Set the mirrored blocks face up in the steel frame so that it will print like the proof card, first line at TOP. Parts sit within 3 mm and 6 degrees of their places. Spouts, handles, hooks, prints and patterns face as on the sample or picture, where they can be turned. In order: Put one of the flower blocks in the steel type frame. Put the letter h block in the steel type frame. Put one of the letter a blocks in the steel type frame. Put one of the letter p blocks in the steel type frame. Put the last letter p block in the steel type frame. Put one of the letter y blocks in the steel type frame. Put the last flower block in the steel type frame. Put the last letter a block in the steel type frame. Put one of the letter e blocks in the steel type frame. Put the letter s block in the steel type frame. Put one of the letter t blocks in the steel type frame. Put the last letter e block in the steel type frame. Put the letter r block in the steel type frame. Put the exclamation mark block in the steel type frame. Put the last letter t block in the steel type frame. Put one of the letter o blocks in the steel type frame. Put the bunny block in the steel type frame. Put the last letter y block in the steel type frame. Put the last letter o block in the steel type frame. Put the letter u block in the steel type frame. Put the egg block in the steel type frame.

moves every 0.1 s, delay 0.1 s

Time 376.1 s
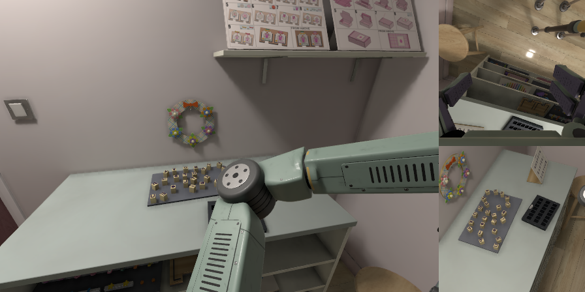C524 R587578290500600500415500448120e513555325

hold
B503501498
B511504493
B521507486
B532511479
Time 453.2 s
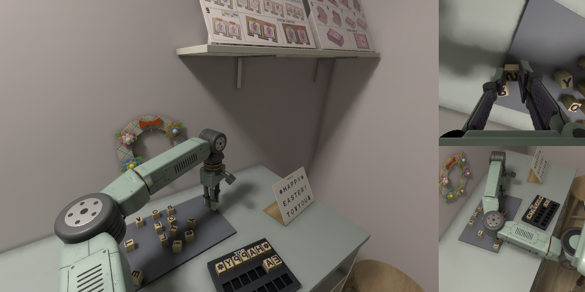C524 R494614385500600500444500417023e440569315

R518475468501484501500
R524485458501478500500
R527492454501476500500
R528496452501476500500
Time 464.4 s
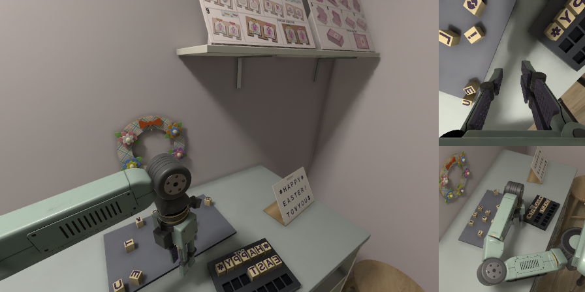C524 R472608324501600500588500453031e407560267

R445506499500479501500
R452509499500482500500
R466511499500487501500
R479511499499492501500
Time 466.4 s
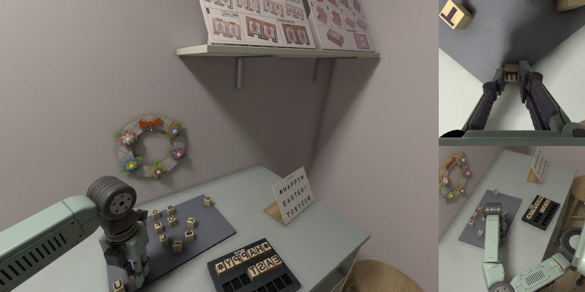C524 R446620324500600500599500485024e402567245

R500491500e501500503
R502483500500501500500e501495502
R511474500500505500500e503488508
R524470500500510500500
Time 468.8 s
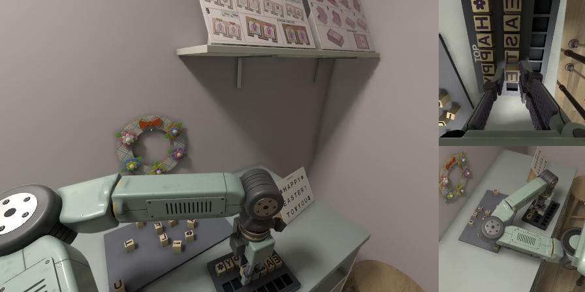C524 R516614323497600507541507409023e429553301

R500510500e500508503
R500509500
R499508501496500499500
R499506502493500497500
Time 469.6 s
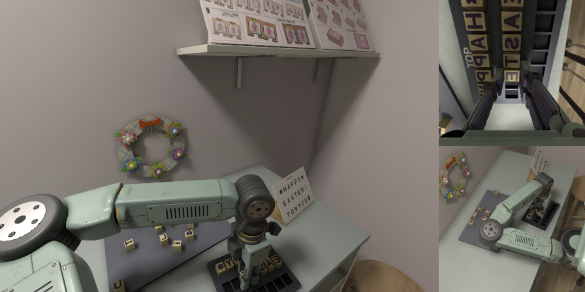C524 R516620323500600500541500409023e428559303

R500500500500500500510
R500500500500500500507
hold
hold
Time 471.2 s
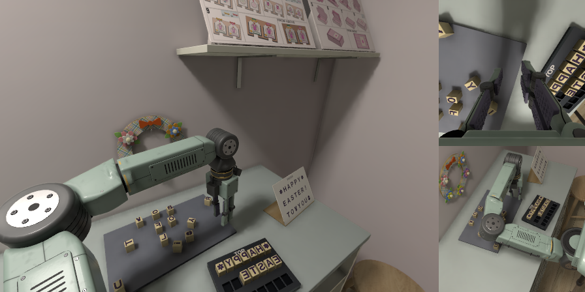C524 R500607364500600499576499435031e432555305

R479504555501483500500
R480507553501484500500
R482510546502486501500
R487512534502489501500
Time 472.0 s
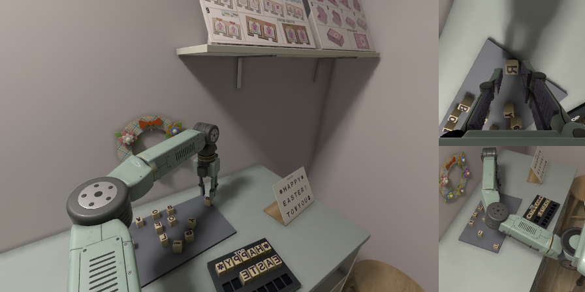C524 R488613395500600499593500463031e445561317

hold
R500507500500502500500
R500513500500503500500
R500514500
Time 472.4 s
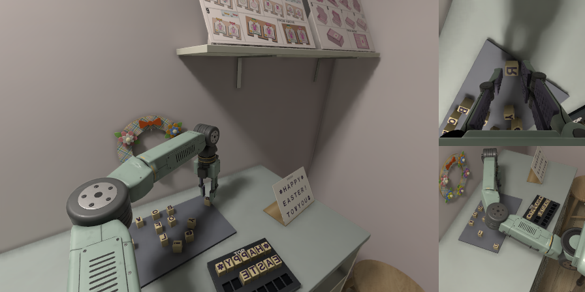C524 R488615395500600500592500462031e445561317

R500512500
R500507500
R500503500500500500469
hold
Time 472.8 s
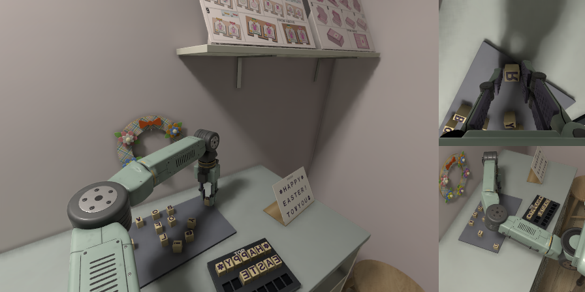C524 R488619395500600500592500461031e444563317

hold
hold
hold
hold
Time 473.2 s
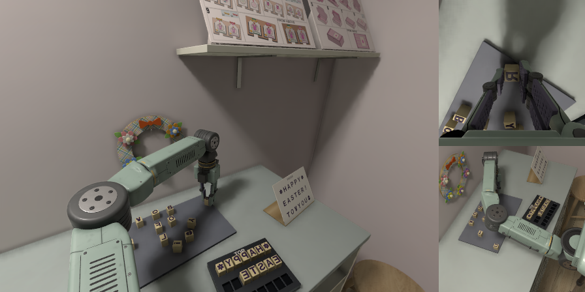C524 R488620395500600500592500461024e444563317

R500498500
R500490500
R501480498500501500500
R505473485501504500500
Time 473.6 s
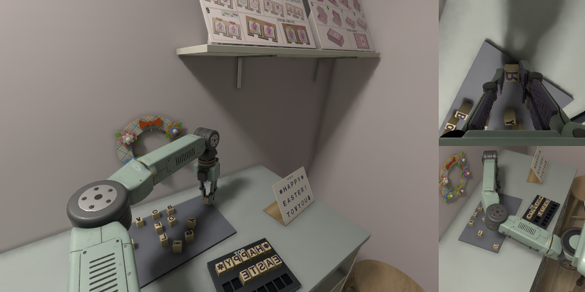C524 R488617395500600500592500461023e444563317

R509470470501508500500
R513476456501513500500
R516485445500516501500e475491477
R517493441500516501500
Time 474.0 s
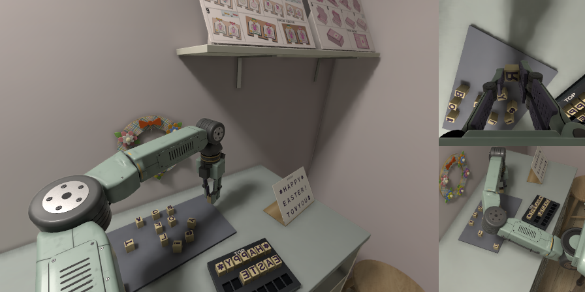C524 R492606383499600502587502450023e439555310

R518497439500517501500
R518499438500518501500
R518500439500517501500
R518502439499517501500
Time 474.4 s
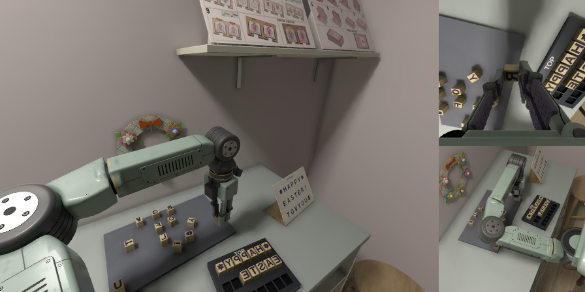C524 R501604354498600505569505428023e429553301

R518505439499517501500
R516508444500516501500
R515511449500515501500
R511513463499511501500
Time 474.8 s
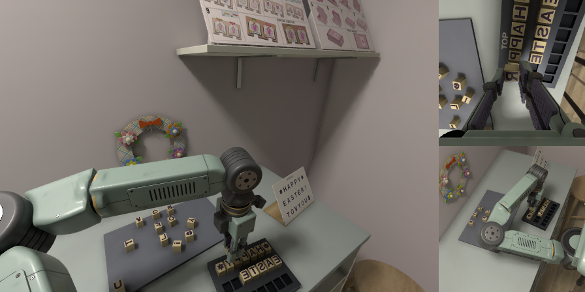C524 R508607329497600507548508413023e425551295

R507513478499506500500
R503509490
R501503497
hold
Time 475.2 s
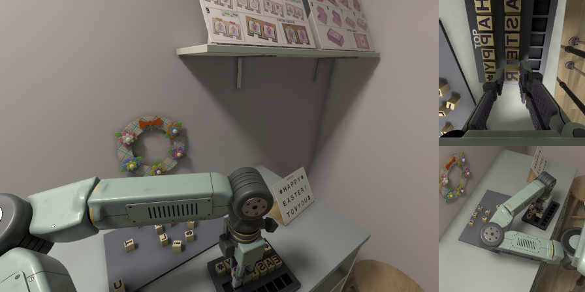C524 R511611320497600507541508409023e425552295

hold
R500506500500501500500
R500512500
R500513501
R500511500
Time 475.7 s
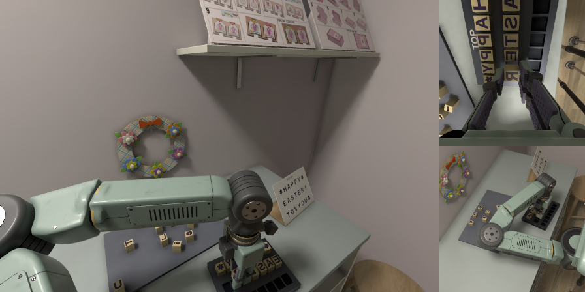C524 R511614320497600507541507409023e424553296

R501510500
R500509500
R499508501496500499500
R499506502493500497500
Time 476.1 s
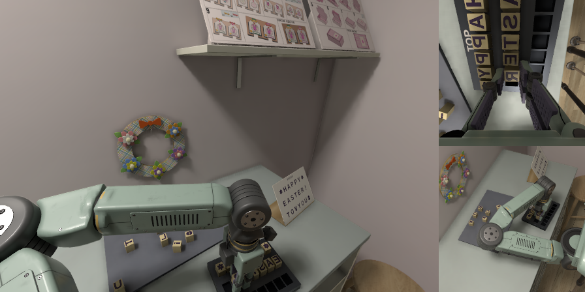C524 R511618320497600507541507409023e424555296

hold
R500501501499500499500
R500500500
hold
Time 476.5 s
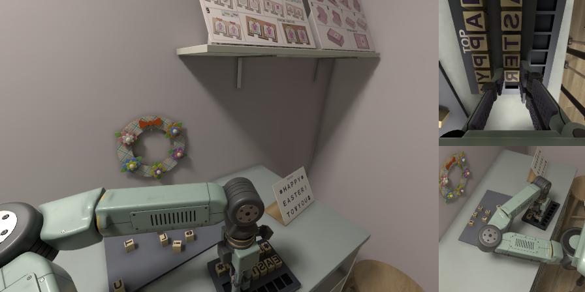C524 R511620321500600500541500409023e423558297

R500500500500500500510
R500500500500500500507
hold
hold
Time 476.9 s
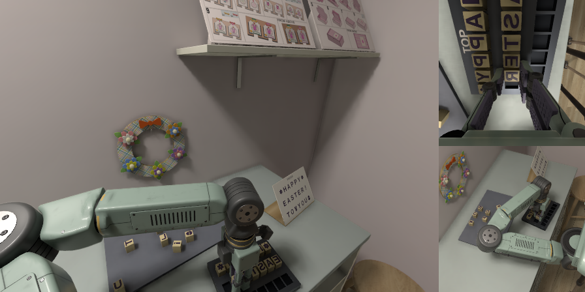C524 R511620321500600500541500409027e423558297

R500498500
R500490500500501500500
R497481502500504500500
R488479508500516500500e495505495
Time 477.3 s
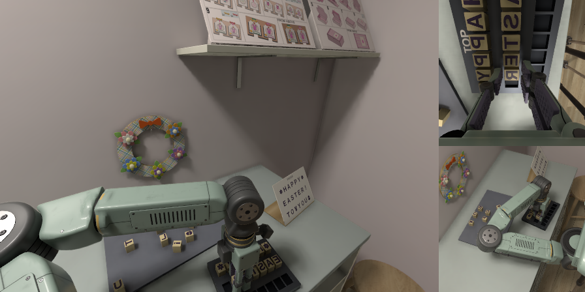C524 R511618321500600500540500408031e423558296

R478480514500530500500e489515492
R471485517500538500500
R469491518500541501500e486507484
R469495518500542501500e488499482
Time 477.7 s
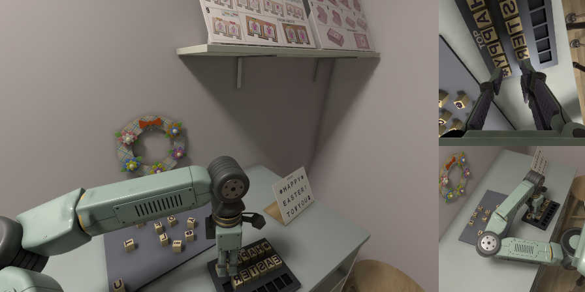C524 R502609326501600500502500400031e419562293

R469496518500542501500e489497482
R468498519500543500500e490500483
R468500519500544500500e491500484
R468502518500543500500e494495485
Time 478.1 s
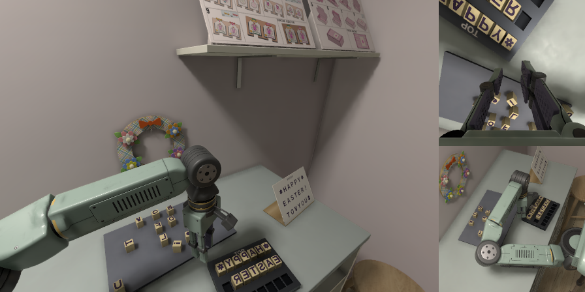C524 R488607334500600500442500418031e414562285

R469504518501542501500e494499488
R471506518501541501500e494511494
R474508516500537500500e496503493
R480511512500528500500e497499493
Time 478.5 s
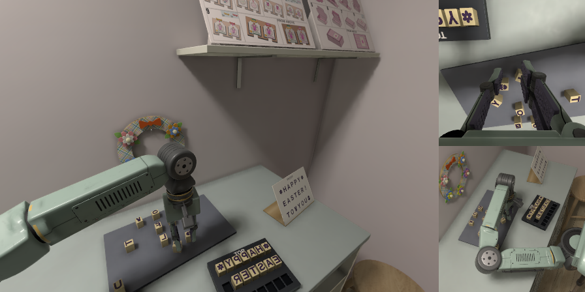C524 R474609342500600500405500469031e411564280

R488511507501517500500e497504496
R494508503501508501500
hold
R501500500500500500500
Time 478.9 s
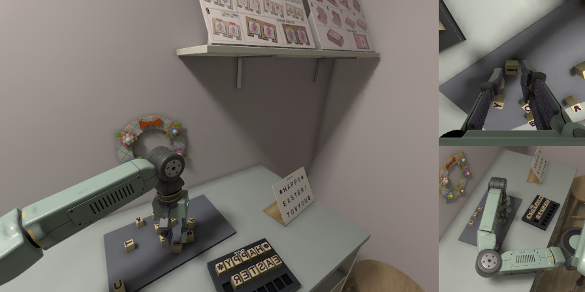C524 R468614346500600500400500498031e410565278

hold
R500501500
R500506500
R500512500
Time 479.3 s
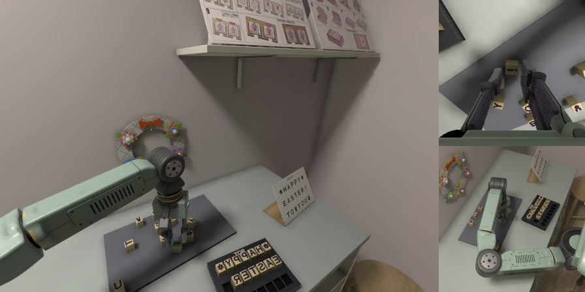C524 R468614346500600500400500498031e410565278

R500514500
R500511500
R500506500
R500503500500499500469
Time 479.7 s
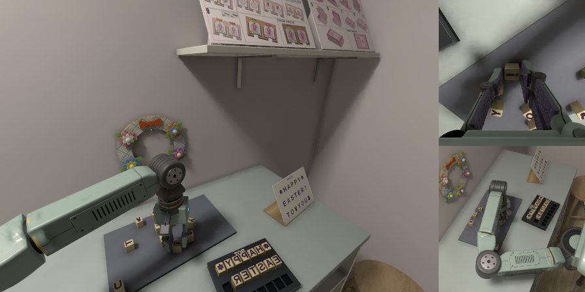C524 R468619346500600500400500498031e409568278

hold
R500500500500500500500
hold
hold
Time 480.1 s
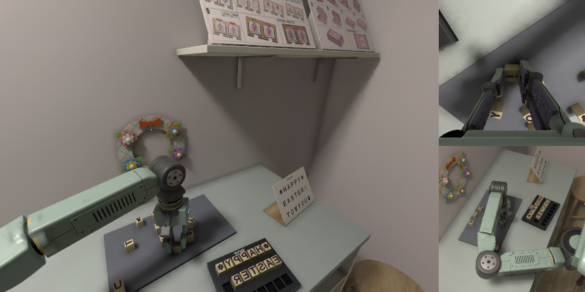C524 R468620346500600500400500498024e409568278

hold
R500499500
R500492500
R501482499500499500500
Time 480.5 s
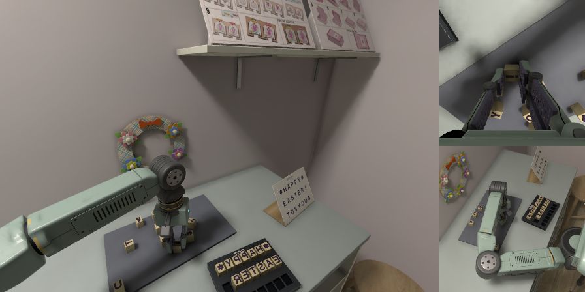C524 R468620346500600500400500498023e409568278

R506473496500492500500
R512470492501482500500
R518477486501473501500
R523486482501465500500
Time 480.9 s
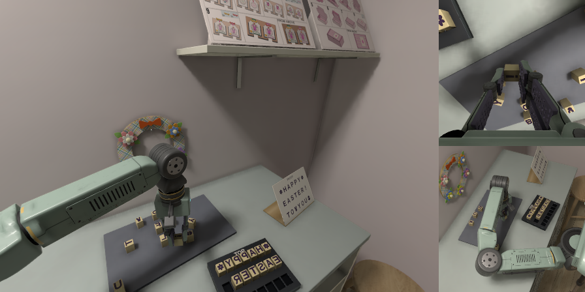C524 R471609344500600501401500484023e410561277

R525492481501462499500
R525495481501461499500
R525497481501461499500e506489502
R526499481502461499500e503502508
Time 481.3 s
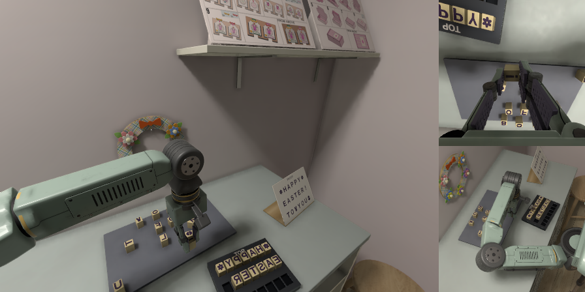C524 R481605336499600503425501434023e413551276

R526501480502461499500e504502510
R525501481502461499500e505503513
R525503481502461498500e507497511
R524505481502461498500e508498513
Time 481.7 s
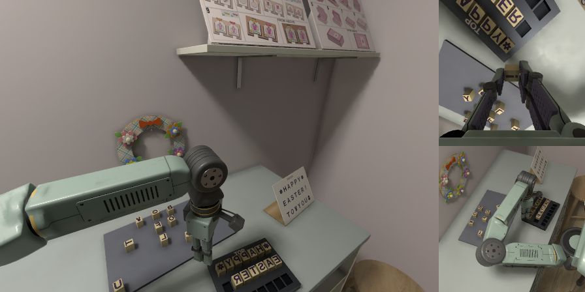C524 R493604327497600505474504404023e415551280

R523508482501463498500e507506518
R521510484501467498500e507506517
R515512489501476498500e507501511
R509512493501486499500
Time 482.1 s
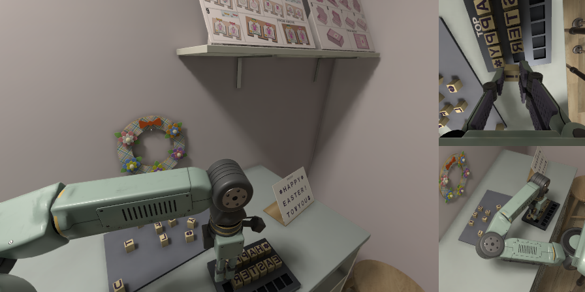C524 R503608319497600506528507404023e419551287

R504508497500493499500
R501503499
hold
hold
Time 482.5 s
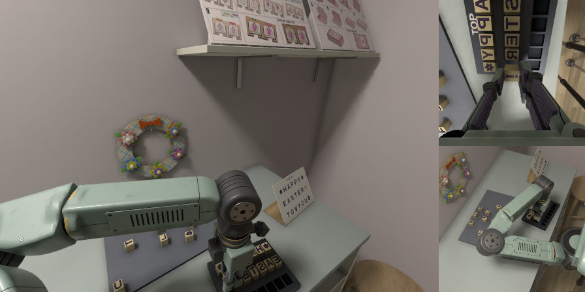C524 R505611317497600507541507409023e420551288

R500505501
R500510501
R500512500
R500511499
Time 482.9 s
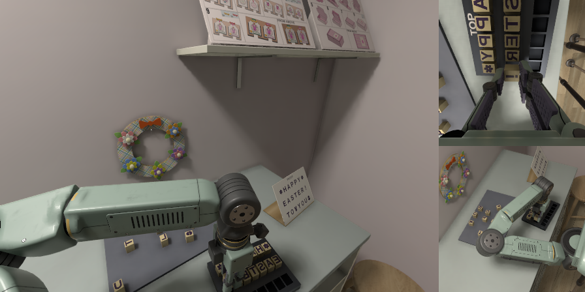C524 R505613318497600507541507409023e420552289

R500511500
R500509500
R499508501497500498500
R499506502494500497500
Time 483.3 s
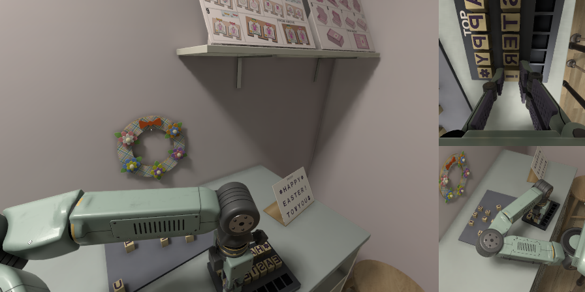C524 R505618318497600507541507409023e420553289

R499503502495500498500
R500501501
hold
hold
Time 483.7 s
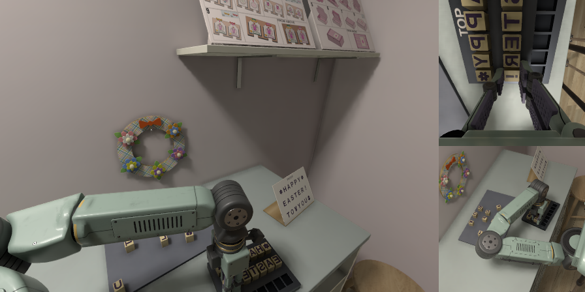C524 R505620318500600500541500409023e419556290

R500500500500500500510
R500500500500500500507
hold
hold
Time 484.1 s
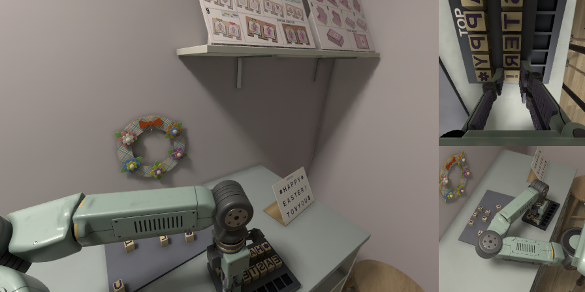C524 R505620318500600500541500409027e419556290

R500494500
R499485500
R488479505500492500500
R470479512500480500500
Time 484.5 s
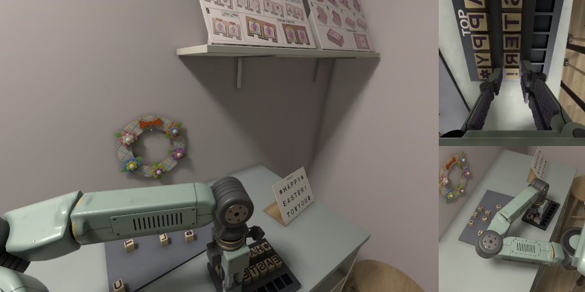C524 R505618318500600500541500409031e419555289

R456482517500470500500
R449488519500465500500
R446493521500463500500
R446496521500463500500
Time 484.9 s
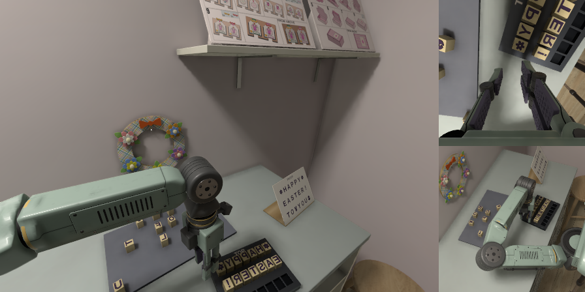C524 R487609325500600500574500433031e412552274

R446498520500464501500
R445499521500463501500e491511483
R446501521500464501500e491517490
R445504522500463501500
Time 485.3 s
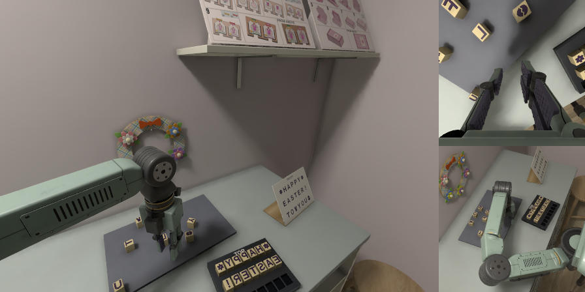C524 R463607334500600500599500483031e408552263

R447506521500464501500
R450508519500465501500
R458510517500471501500
R473512512501482501500
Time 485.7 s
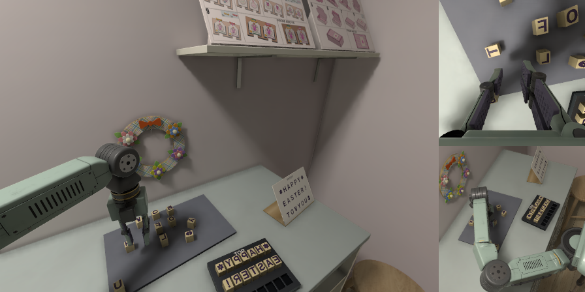C524 R440610343501600499593500538031e407554259

R486510507501490501500
R495505502
hold
hold
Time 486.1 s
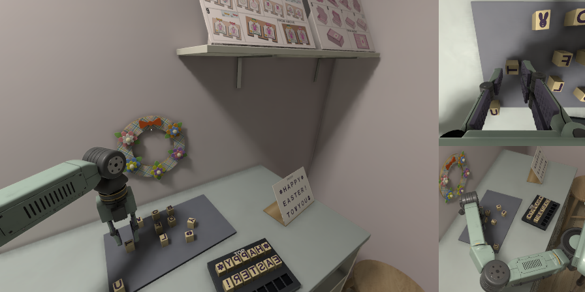C524 R432613346500600500584500555031e407555259

hold
R501507501500500500500
R500513501500499500500
R500514500
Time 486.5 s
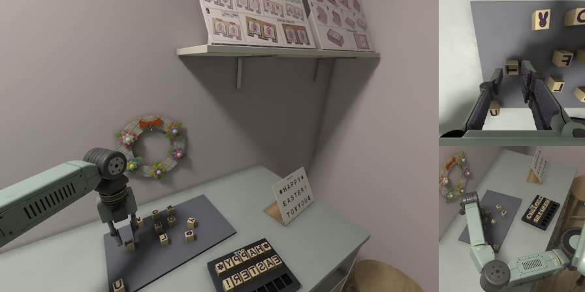C524 R432615346500600500584500554031e406556260

R500511500
R500507500
R500503500500500500469
hold
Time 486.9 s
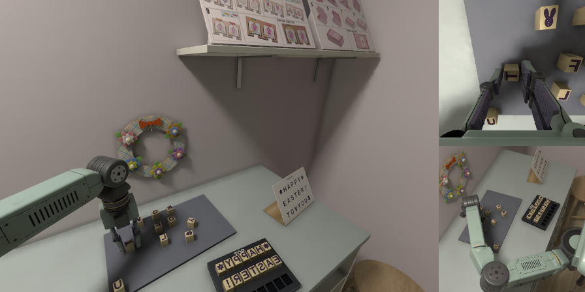C524 R432620346500600500584500555031e406558260

hold
hold
hold
hold
